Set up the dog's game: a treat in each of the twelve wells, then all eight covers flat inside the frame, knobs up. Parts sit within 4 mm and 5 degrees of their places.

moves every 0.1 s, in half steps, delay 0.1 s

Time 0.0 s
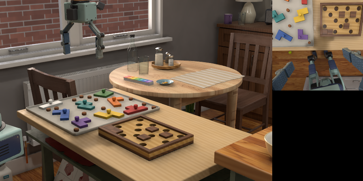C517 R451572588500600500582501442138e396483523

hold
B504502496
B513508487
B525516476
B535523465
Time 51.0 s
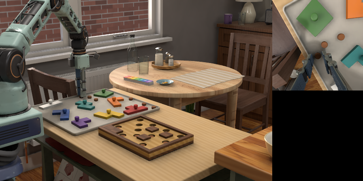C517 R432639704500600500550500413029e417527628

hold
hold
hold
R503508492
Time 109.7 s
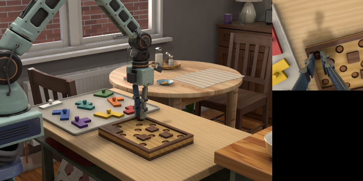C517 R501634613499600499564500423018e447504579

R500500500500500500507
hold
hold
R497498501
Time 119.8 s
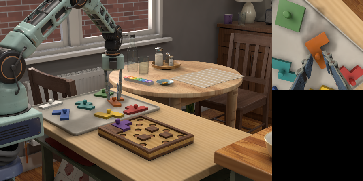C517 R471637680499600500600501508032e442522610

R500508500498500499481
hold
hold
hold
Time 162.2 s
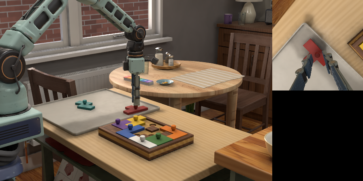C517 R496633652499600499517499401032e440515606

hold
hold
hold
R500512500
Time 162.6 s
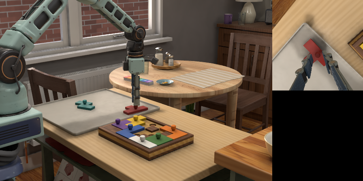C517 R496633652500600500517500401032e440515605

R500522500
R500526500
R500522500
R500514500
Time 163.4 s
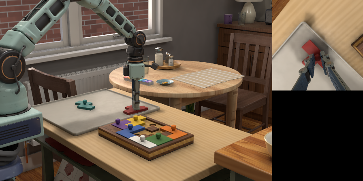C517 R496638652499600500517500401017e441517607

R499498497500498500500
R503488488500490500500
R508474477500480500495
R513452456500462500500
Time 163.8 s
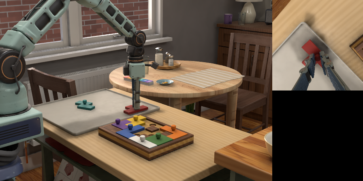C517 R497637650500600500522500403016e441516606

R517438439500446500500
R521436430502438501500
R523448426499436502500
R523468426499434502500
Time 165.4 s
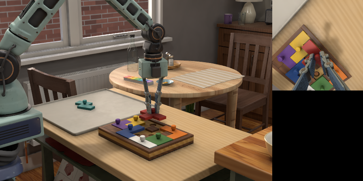C517 R512624600500600500598500522016e449502568

hold
R500512500
R500526500501500498500
R499528502
R497522501
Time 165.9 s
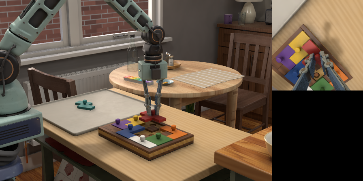C517 R512627600500600500598500522016e450503568

R500518500
R500518500
R500514500
R500512500
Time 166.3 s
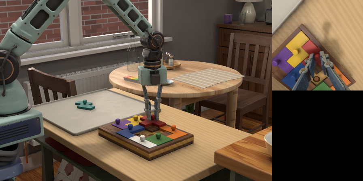C517 R512632600500600500598500522016e452505569

hold
hold
hold
R500500500500500500510
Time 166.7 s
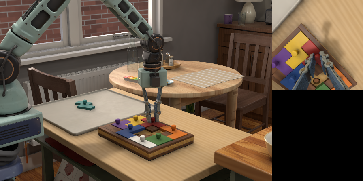C517 R512633600500600500598499522016e453506569

R500500500500500500508
hold
hold
R500492500
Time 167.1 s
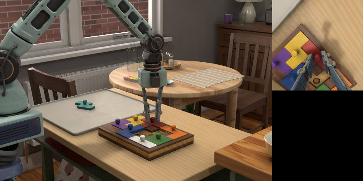C517 R512633600501600500598499522024e453506569

R501480498
R500468500
R497462505
R483468518499500502500
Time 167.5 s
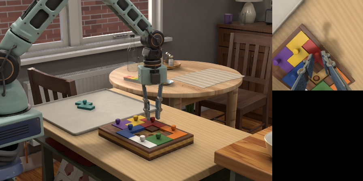C517 R512629600501600500598499522024e451504568

R464484536
R445496552
R434500566
R429500570500502500507
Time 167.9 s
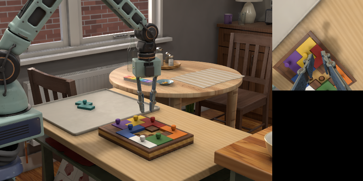C517 R505625607500600500598500522024e446501571

R429500570
R426500570
R427500572502502501500
R429500570
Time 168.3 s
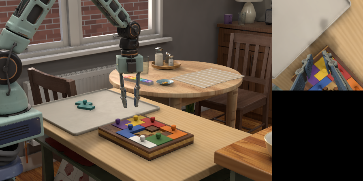C517 R489625622500600500598500521031e439498577

R429500570
R427500572499502502500
R427500572
R427502572
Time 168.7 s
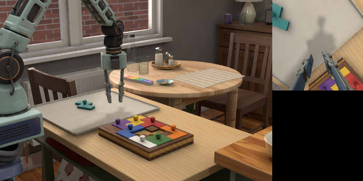C517 R473625638500600500598500519031e434497585

R429502570502502501500
R427502572
R427502572500502500500
R430512568
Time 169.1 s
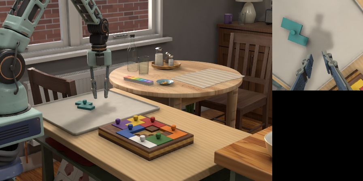C517 R457625653499600500598501518031e429499593

R430528568
R442534557502502501500
R459530540
R478518521
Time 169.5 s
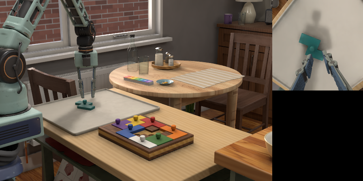C517 R443630668500600499599501517031e425504603

R492508509
hold
hold
hold
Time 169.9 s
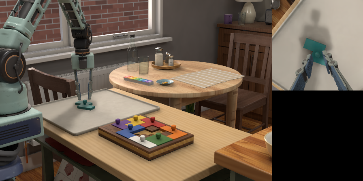C517 R440633671500600499599501517031e424505606

hold
R500512500
R500522500
R500526500
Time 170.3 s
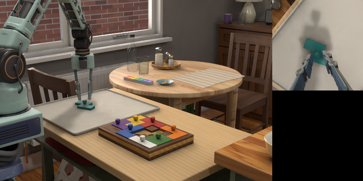C517 R440633671499600500599501517031e424506606

R500522500
R500516500
R500508500500500500482
hold
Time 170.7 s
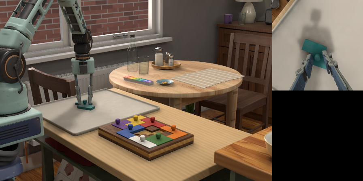C517 R440638671499600499599501517031e425508608

hold
hold
R502498497500502500495
R510486485500508500500
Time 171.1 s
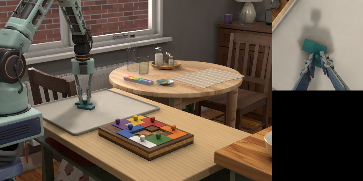C517 R440638671499600499599501517016e425508609

R522472471500518500500
R540454448500532500500
R556440424500546500500
R563438414500552500500
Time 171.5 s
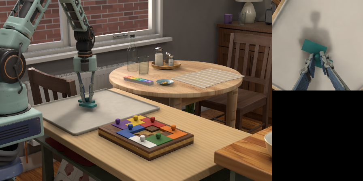C517 R445633664500600500600500503016e425503602

R565446411498554499500
R563468410497554501500
R563488410497554501500
R565498411498554499500
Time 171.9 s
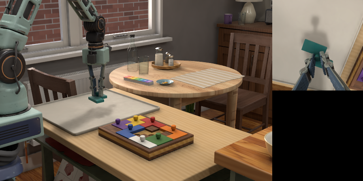C517 R458622645500600500593500464016e423494588

R565498411498554499500
R565498411500554500500
R564500413500554500500
R564502413498554499500
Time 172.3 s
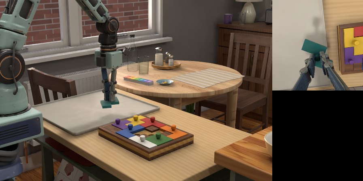C517 R473621626500600500571501429016e425492581

R565500411498554499500
R564500413498552499500
R565500411498552499500
R564500413500554500500
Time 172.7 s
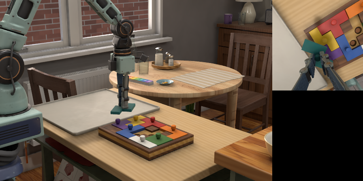C517 R487621606500600500537500407016e429492577

R564500413500554500500
R564504413498552499500
R558510421498548499500
R543512440498536499500
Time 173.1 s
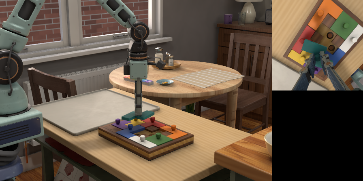C517 R501622587499600500497500400016e436495574

R527514460498524499500
R512508482
hold
hold
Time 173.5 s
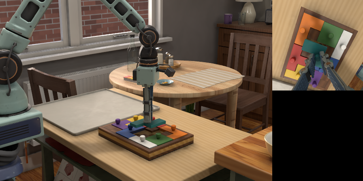C517 R508624578499600500477500403016e441498573

R499500502500500500500
R500504500
R500516500
R499528502
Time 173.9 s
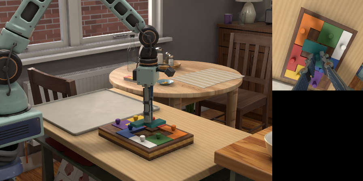C517 R508624578500600500477500403016e441498573

R499528502
R500522500
R500518500501500498500
R500518500
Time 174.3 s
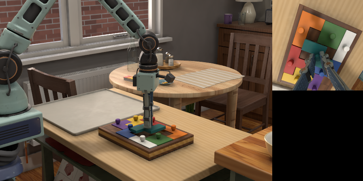C517 R508630578499600500477500403016e444500574

R500516500
R500512500
hold
hold
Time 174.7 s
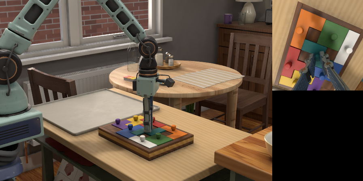C517 R508633578500600500477500403016e446501574

R500500500500500500510
R500500500500500500509
hold
hold
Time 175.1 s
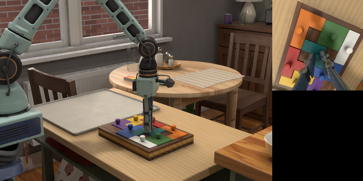C517 R508634578500600500477500403023e446501574

R500498500
R500488500
R500476500
R498456499
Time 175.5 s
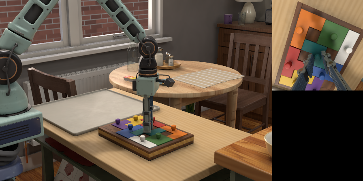C517 R507633578500600500477500403025e445501574

R496438499500500500535
R481422497
R464414493500502500540
R445416489501500503540
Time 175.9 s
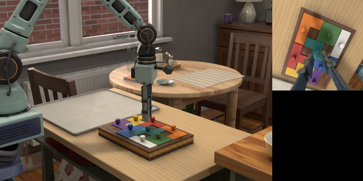C517 R506620577500600500477500403025e437495572

R429424483501500503540
R419436481499500502540
R415446483499500502540
R425460486499500502540
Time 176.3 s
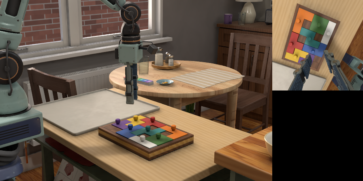C517 R491603574501600501477501403046e417485563

R441474487501500503540
R468488493501500503540
R492498497499500502540
R500502500499500502535
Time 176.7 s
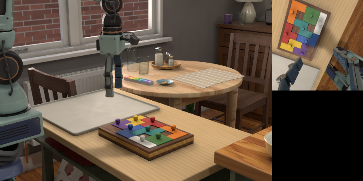C517 R479596571501600501477501403103e404482556

hold
hold
hold
hold
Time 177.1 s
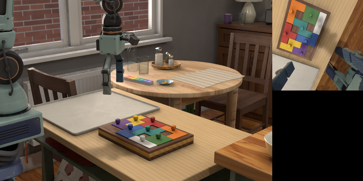C517 R479597572500600501477501403138e404482556

hold
hold
hold
hold
